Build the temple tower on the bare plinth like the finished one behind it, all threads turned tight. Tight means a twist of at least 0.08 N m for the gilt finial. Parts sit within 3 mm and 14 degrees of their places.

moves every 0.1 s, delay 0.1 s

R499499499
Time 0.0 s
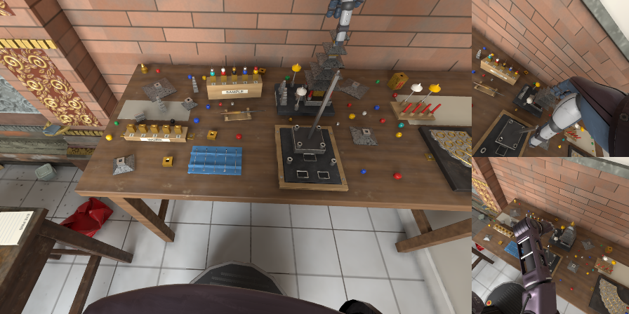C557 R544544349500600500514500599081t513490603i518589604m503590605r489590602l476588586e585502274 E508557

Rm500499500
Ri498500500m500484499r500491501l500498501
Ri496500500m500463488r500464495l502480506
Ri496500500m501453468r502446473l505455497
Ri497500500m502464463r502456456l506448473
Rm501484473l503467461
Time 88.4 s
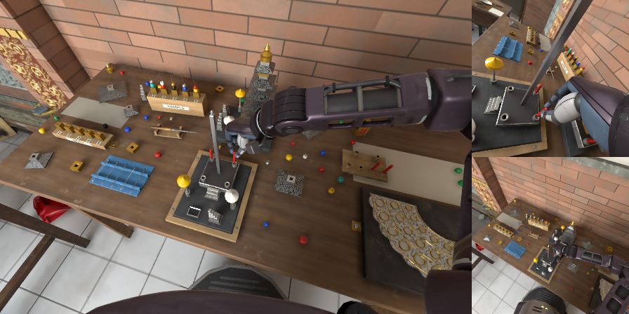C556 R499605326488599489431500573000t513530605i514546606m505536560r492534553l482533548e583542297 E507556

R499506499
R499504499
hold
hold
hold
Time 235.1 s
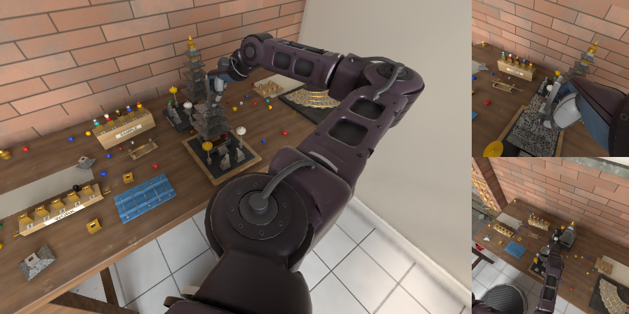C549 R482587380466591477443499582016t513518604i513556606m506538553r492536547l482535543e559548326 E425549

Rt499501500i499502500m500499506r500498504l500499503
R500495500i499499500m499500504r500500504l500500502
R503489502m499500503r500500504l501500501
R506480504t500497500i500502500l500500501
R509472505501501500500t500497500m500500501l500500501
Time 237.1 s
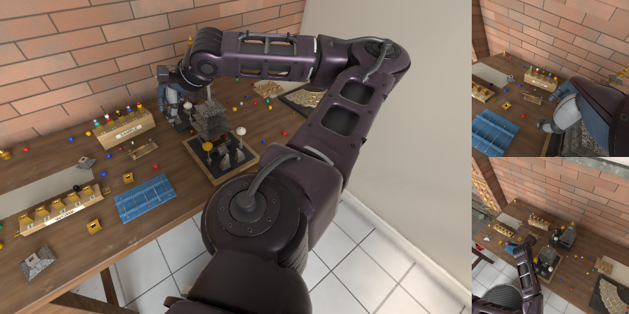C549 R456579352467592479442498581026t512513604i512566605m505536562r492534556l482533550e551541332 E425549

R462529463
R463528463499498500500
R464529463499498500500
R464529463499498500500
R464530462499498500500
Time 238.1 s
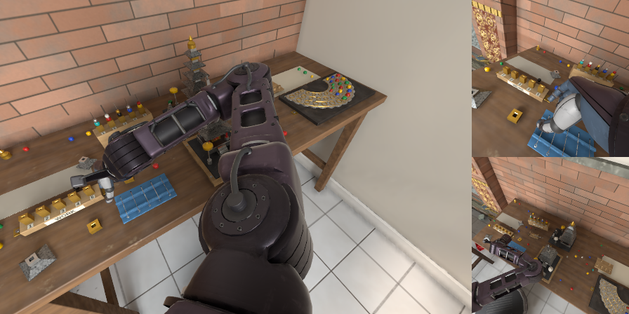C549 R421609316468591473436500577026t512513604i512566605m505536562r492534556l482533550e505559347 E425549

R485525483e475515495
R492516492
R497507497
hold
hold
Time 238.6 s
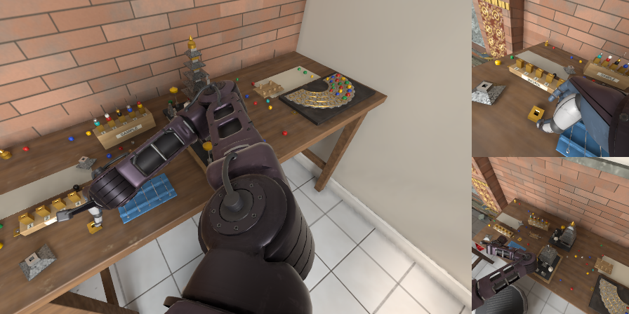C549 R414620309468591473436500577026t512513604i512566605m505536562r492534556l482533550e493567345 E425549

hold
R500499499
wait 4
R501500499
hold
hold
hold
R498505497
R497511496500500501500
R495516494
R494517494
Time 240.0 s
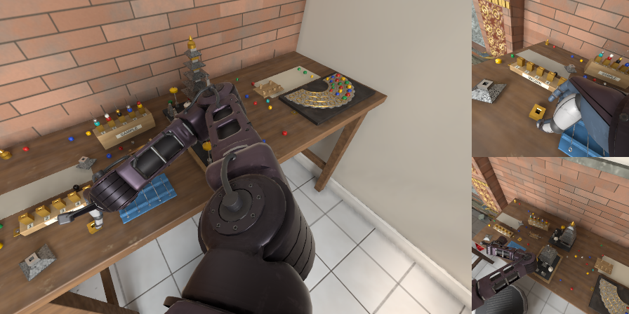C549 R413622308468591473436500577026t512513604i512566605m505536562r492534556l482533550e493568345 E425549

R494515494
R496511496
hold
hold
hold
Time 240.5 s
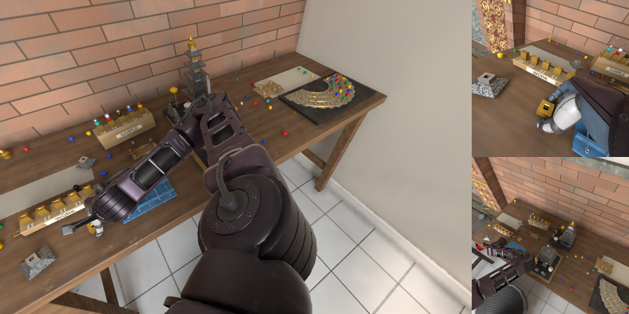C549 R411628306467591473436500577026t513513604i512566605m505536562r492534556l482533550e490572344 E425549

Rt500505500i500495500
hold
Ri500495500
R499500499t499504500i500495500
Rt499504500i500495500
Rt499504500i500495500
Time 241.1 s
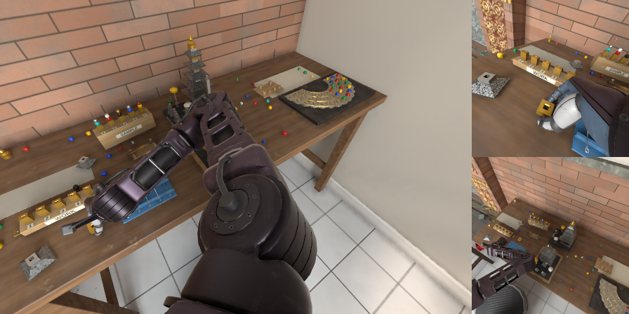C549 R411628306467591473436500577019t513517604i513560605m505536562r492534556l482533550e490572344 E425549

Rt499505500i500495500
Rt499505500i500495500
Rt499501500i500498500
R500501499t500506499i501495499
Rt500510497i501491497m500500498r500500497l500500498
Rt501514496i502488496m500500497
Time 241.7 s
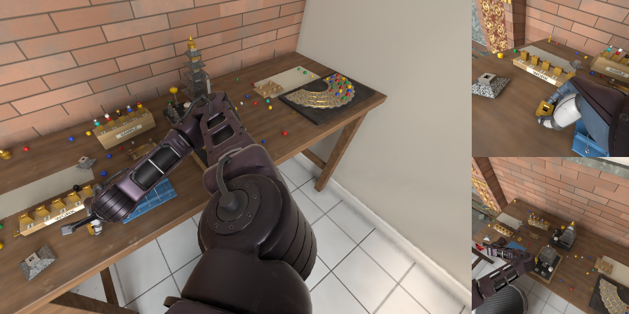C549 R411628306467591473436500577014t513519605i513556606m505536562r492534556l482533550e490572344 E425549

R500497500
R500490500i502488497m500500497r500500498l501500498
R502479502t500511497i501489497r500500498
R506471506500500499500t500507499i501493499m500500497r500500498l500500498
R513465515500500498500t500506499i501494498r500500498l500500498
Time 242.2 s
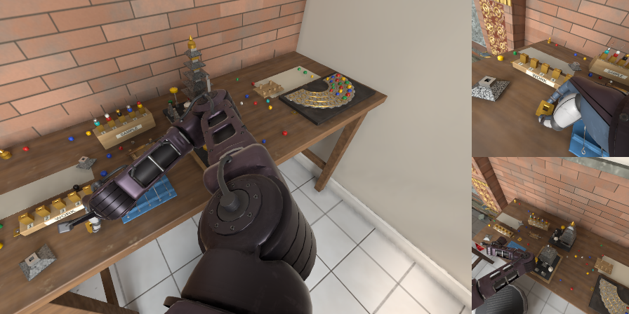C549 R411624307467591473436500577012t513521604i513555605m505536558r492534552l483533547e491570344 E425549

R520461524500500498500m500501498r500501498
R526461531500500498500l500501499
R529463534500501498500i500494499
R530465534
R531466535501501499500
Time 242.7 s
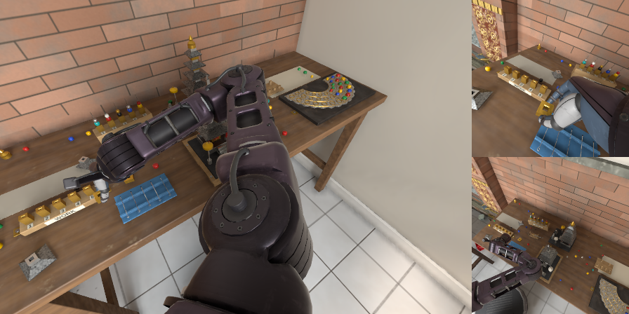C549 R421606319470592473437502577013t513521604i513555605m505537555r492535549l482534545e507558348 E425549

R532467535501502499500
R532467534
R532467534500502499500e545486486
R532468534e542489484
R533469535501502500500e538494483
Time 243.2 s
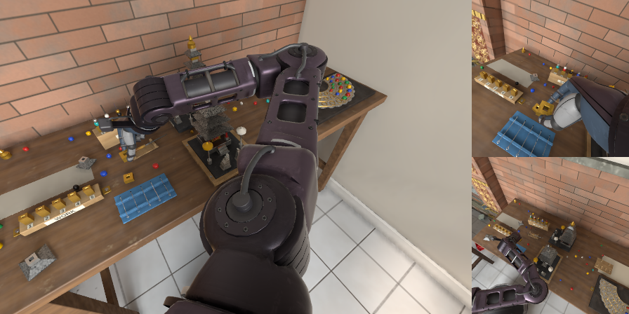C549 R439588338470592475439502579013t513521604i512556606m505537555r492535549l482534545e536546342 E425549

R534469534501502500500e535493482
R535469534501502500500e531494482
R535470534500502500500e527495483
R535470534500502501500e523497484
R536470534e520500486
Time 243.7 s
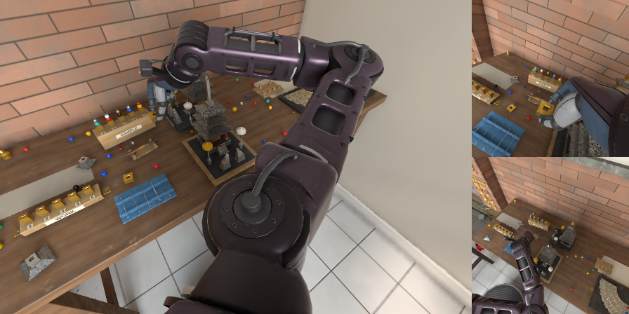C549 R455575354469592476441501581013t513521604i512556606m505537555r492535549l482534545e548545335 E425549

R536471534501501501500e515502489
R536472533500501501500
R535475532500501501500
R533480530500501501500i501493498m500500501
R527489525500500501500i501492498e504496496
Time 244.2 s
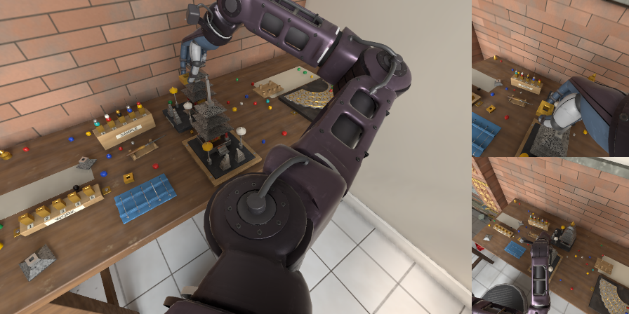C549 R473561371467591477443500582013t513521604i512556606m505537555r492535549l482534545e555545329 E425549

R520499518t501508499i502491498e504496496
R511508510t501509498i502490497m500500499r499501499e503497497
R504514504500500500500t501506499i501493498
R500514501
Ri500494499m500500501r500500501
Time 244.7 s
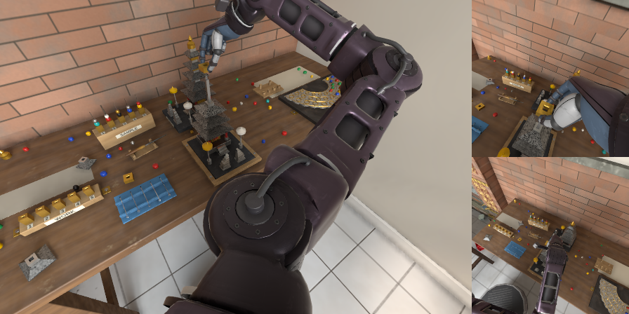C549 R482561380465591476443500582013t513520605i513555605m505537555r491536549l482534545e557544327 E425549

Rt500507499
hold
hold
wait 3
R498500499
R497500499
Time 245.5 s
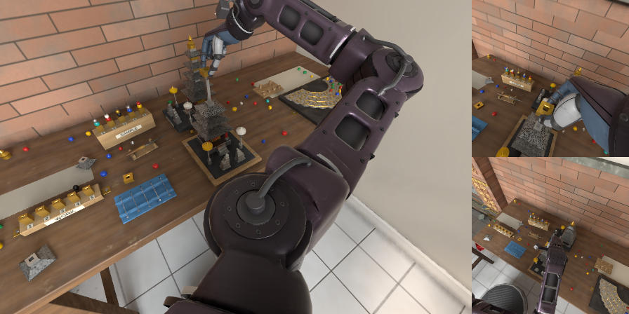C549 R482563380465591476443500582013t513521605i512555606m505537556r491535550l482534545e557544327 E425549

hold
hold
hold
R499501500500500501500
R499502500501500503500
hold
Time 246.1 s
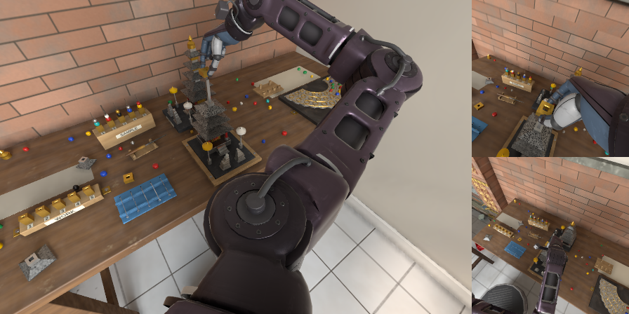C549 R482563380464590476443499582013t513521605i512555606m505537556r491535550l482534545e557544327 E425549

R499501499
R499505499
R499510499
R499515500
R499518500
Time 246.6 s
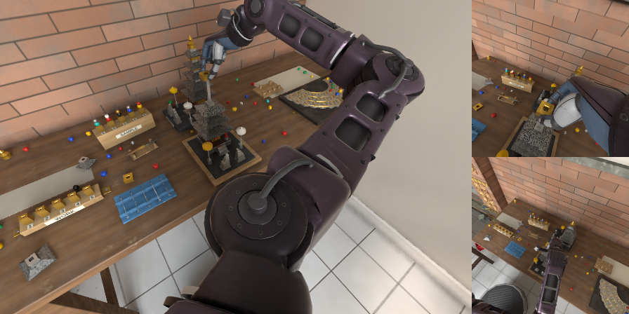C549 R482567380463590477443497582013t513521605i512555606m505537556r491535550l482534545e559546326 E425549

R499526499
R499532498
R499532499
R499527499
R499518499
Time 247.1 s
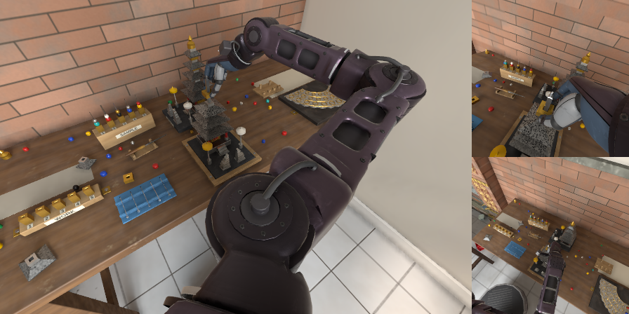C549 R482581380463590477443497582013t513521605i512556606m505537556r491535550l482534545e560549325 E425549

R499511499
R499505499
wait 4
Rt500503499i500496499
Rt500501500i500500501
Rt500498500i500502500
Rt500496500i500504500
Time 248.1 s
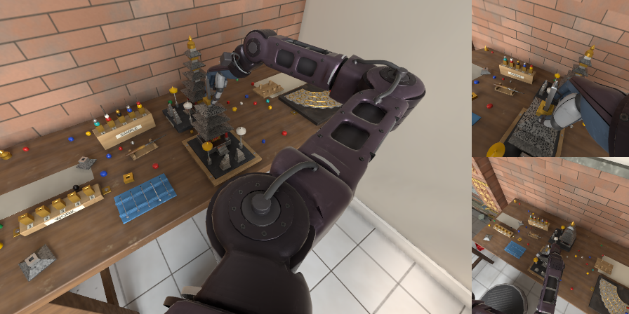C549 R482584380463590477443497582014t513520605i512557606m505537556r491535550l482534545e560549325 E425549

Rt500490500i500511499m500500502r500500501l500500501
Rt500492500i500509499r500500502
Rt500496499i500505499m500500504
Rm500500504l500500501
Rt500501500m500500504r500500502l500500501
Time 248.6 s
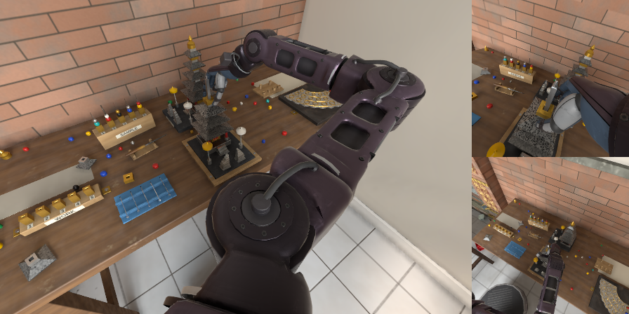C549 R482584380463590477443497582027t513512605i512566605m505537558r492535551l482534546e560549325 E425549

Rl500500501
R500496500l500500501
R503490502r500500501l500500501
R506481504t500503500i500497500r500498502l501499503
R509472505t500508499i501493499m500500499r500499501l501499501
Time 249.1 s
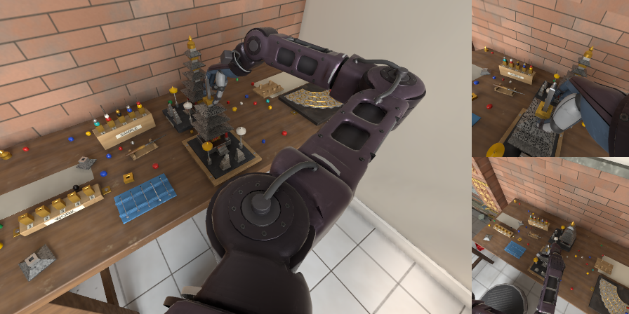C549 R483581381463590477443497582026t513513605i512566605m505537562r492535553l481534548e560549325 E425549

R509465504501500501500t500502500i500498500m500499500r500499502l501499502
R505461501t501507499i501494499m500500499r500500499l501500500
R498464495500501501500t500498500i500501500m500500501r500500501l500500501
R488470488500500502500
R478481480499499502500i500503501e496498504
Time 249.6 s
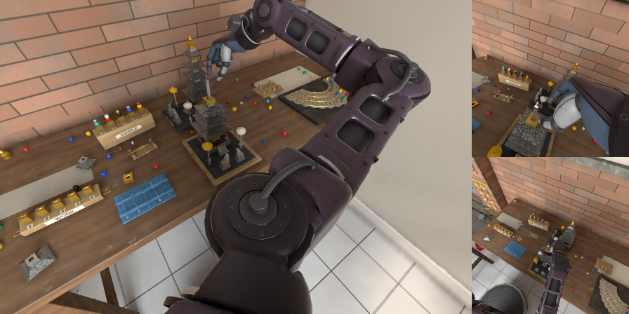C549 R486566382462590478443496582017t513519604i513560604m505537561r492534555l482533549e560546325 E425549

R468492472498498501500
R461503467498497501500
R457512465498496501500
R457517464497496501500
R457520464497496501500
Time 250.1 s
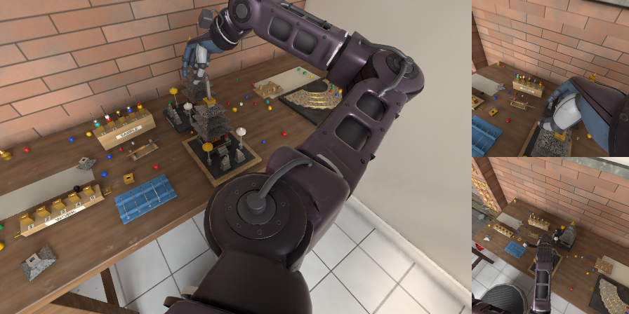C549 R471564369460588474441497580021t513516604i513563605m505537562r492534556l482533550e557545327 E425549

R458522465497495501500
R458524465497495501500
R459524465497496501500
R459524464497496501500e473506518
R459524464498495501500e469509519
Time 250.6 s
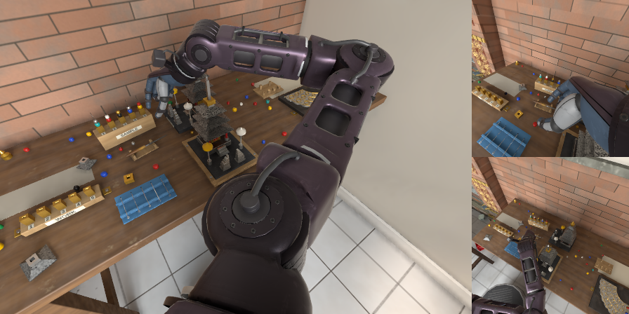C549 R448576349462586466434500575021t513516604i513563605m505537562r492534556l482533550e545544336 E425549

R460524464498495501500e464512519
R460523463497495501500
R460523463497496502500
R461524463497496502500
R461524462497496503500
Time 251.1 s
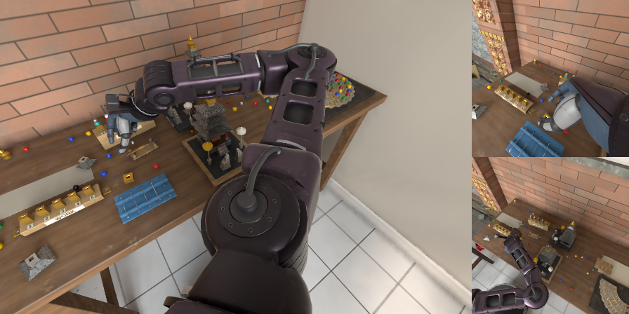C549 R430586333463584460429502570021t513516604i513563605m505537562r492534556l482533550e531548344 E425549

R462524461497496503500
R463525461497496503500
R464525462498496503500
R464525462498497503500
R464526461498497503500
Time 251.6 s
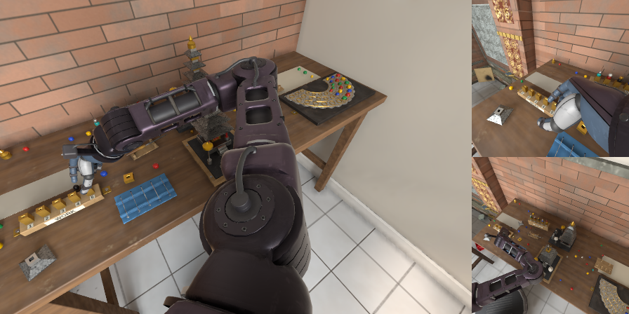C549 R412598315462580453424502565021t513516604i513563605m505537562r492534556l482533550e508557348 E425549

R465527461497497503500
R468529463497498504500
R471529465498498504500e464527486
R477526472499499503500e471522486
R484520480499499502500
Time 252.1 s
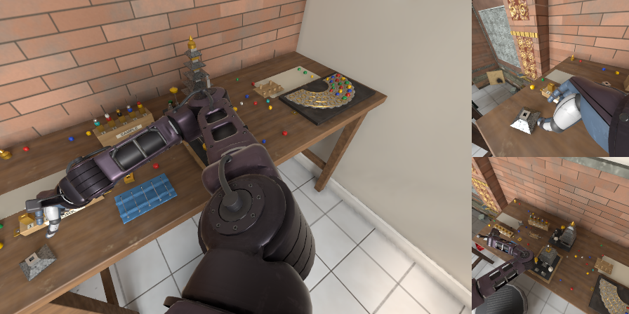C549 R395612296460575448421501561021t513516604i513563605m505537562r492534556l482533550e486570343 E425549

R492513488
hold
hold
hold
hold
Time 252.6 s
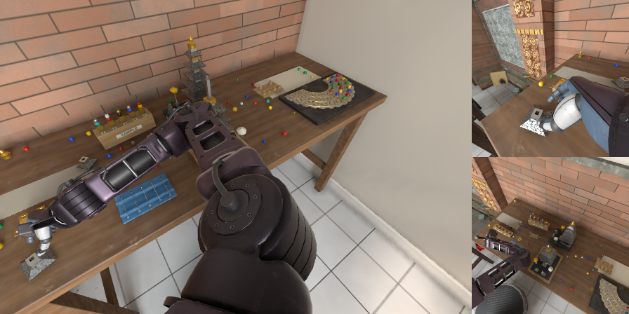C549 R390618291460574447420500560021t513516604i513563605m505537562r492534556l482533550e480575340 E425549

R500500499
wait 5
R502499499
hold
hold
hold
R498505497
R495510494
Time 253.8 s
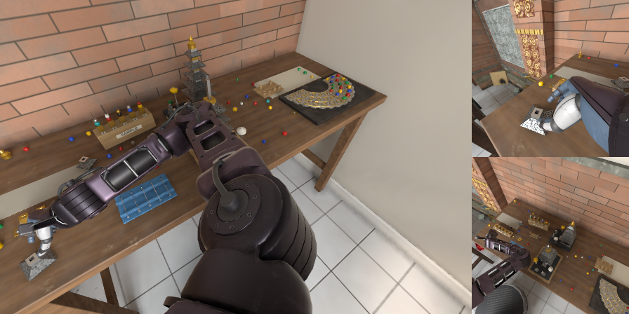C549 R391618291460574447420500560021t513516604i513563605m505537562r492534556l482533550e481575340 E425549

R493514490
R492514489500501500500
R494512490
R495509493
R498504495
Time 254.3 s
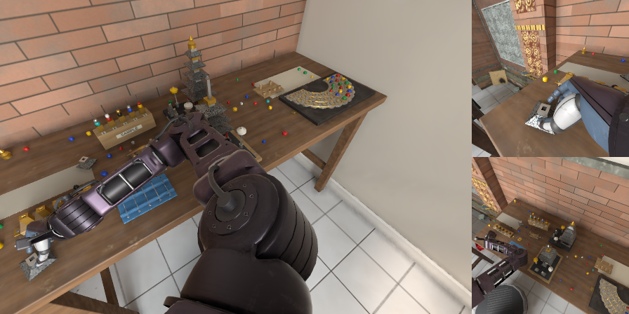C549 R387625287459574447421500561021t513516604i513563605m505537562r492534556l482533550e477580336 E425549

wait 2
R500500499
Rt500505500i499495500
hold
Ri500495500
Rt500504500i500494500
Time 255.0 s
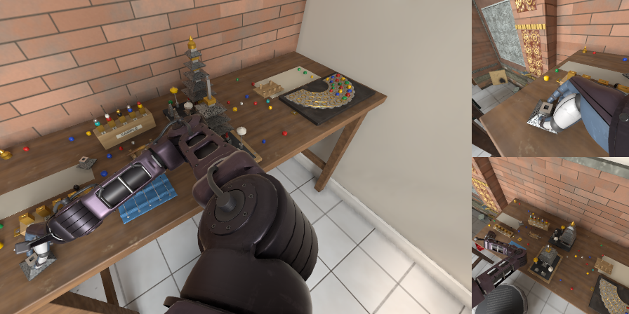C549 R387626286459574447421500561017t513519604i512559605m505537562r492534556l482533550e476581336 E425549

Rt500503500i500494500
Rt500503500i500494500
Rt500504500i501494500
Rt500499500i500498499
Rt500505499i501494498m500500499r500500499
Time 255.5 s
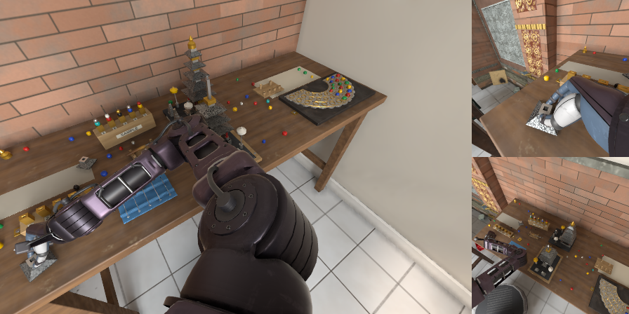C549 R387626286459574447421500561010t513523605i513553606m505537562r492534556l482533550e476581336 E425549

Rt501509497i502490496m500500497r500500497l500500498
Rt501509498i501492498l501500498
Rt501507499i501494499m500500497
R501495499m500500497r500500498l501500498
R501488500r500500498
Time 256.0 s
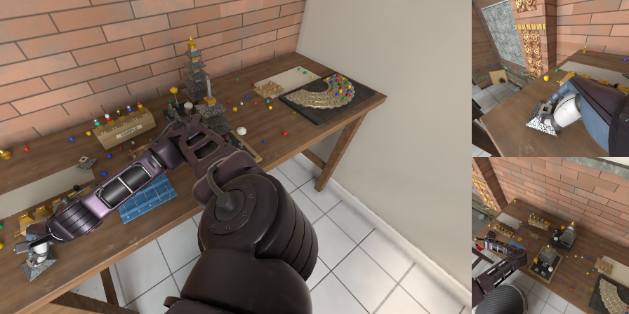C549 R387626286459574447421500561009t513523604i513551605m505537559r492534553l482533548e476581336 E425549

R503478503t500505498i500495498m500500497r500500498l500500498
R507470508500500499500r500501498e506478511
R514464517500500498500m500500499l500501499
R522462526500501497500t501506499
R529464533t501507499i501494498
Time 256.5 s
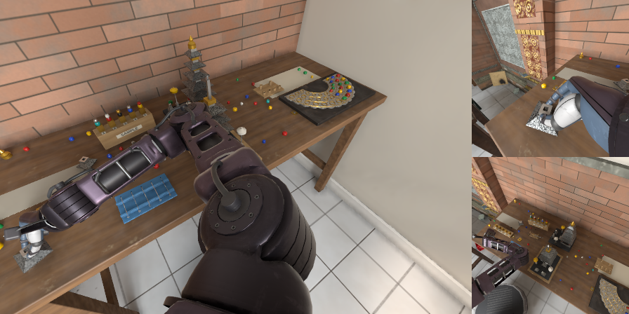C549 R390615289460575447421501561009t513523604i513552605m506537556r492535550l482533546e479574340 E425549

R533466536501501498500t501508499i501493498m500500499r500501499l500501499
R534468538501502498500t501509498i501491498m500500498r500501498
R534469538501503498500t501510497i501490497l500500498
R535470537501503498500t502511497i502489496m500501498r500501498l500500498
R535471537501503498500t502512497i502488496
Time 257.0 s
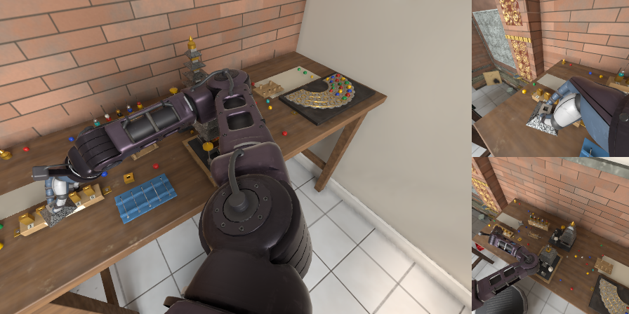C549 R407597309461577449423503564008t513524604i513552605m506537554r492536548l482534544e505557348 E425549

R536471537500503499500
R537471537500504499500t501512497
R538471536501504499500
R537472535501504499500e546488488
R537473536501504500500e544492485
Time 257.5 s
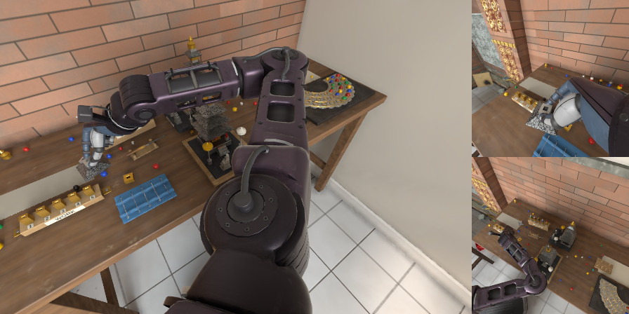C549 R423584326459578452427504569009t513524604i513552605m506538553r492536547l482535543e525550345 E425549

R538474536500505500500
R539475536500505500500
R540475536501505500500
R540476535501504501500
R540475535500504501500e525503484
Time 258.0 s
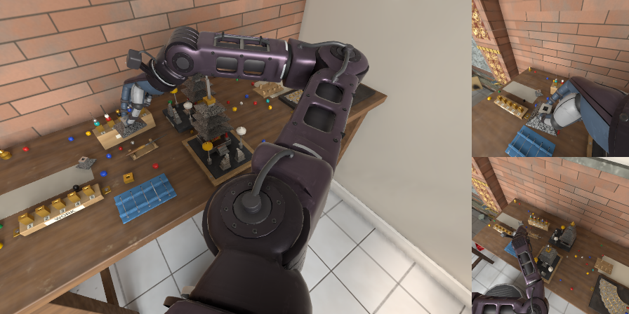C549 R443571345455578457433503574009t513524604i513552605m506538553r492536547l482535543e544545337 E425549

R540476535500504501500
R541477536500504501500
R541478535500504502500
R541478535500504502500
R540482534500504502500
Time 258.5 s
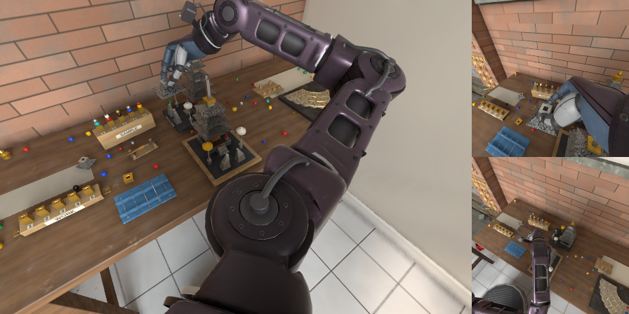C549 R464559363450577460439501579009t513524604i513552605m506538553r492536547l482535543e555547330 E425549

R538487532500503502500
R533495527500502502500
R524505520499502501500
R513513512
R504517505
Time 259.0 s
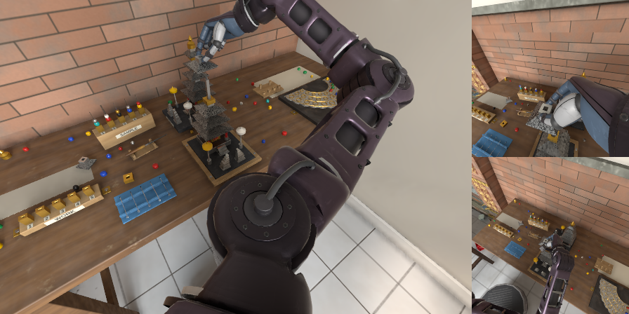C549 R481554378445574462442500582009t513524604i513552605m506538553r492536547l482535543e557549327 E425549

R500515500500500500500
hold
hold
hold
hold
hold
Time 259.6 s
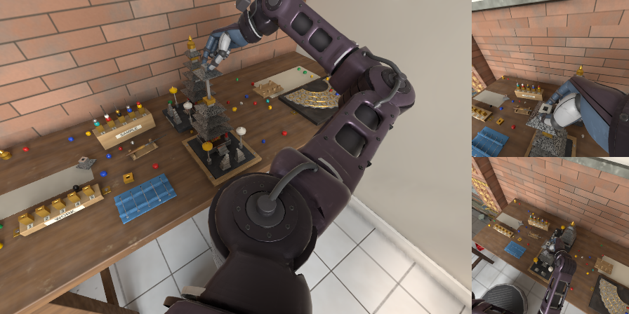C549 R483560380445574462443500582009t513524604i513552605m506538553r492536547l482535543e558551327 E425549

hold
R498500499
R497500499
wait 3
R498501501501500501500
R498503502502500503500
hold
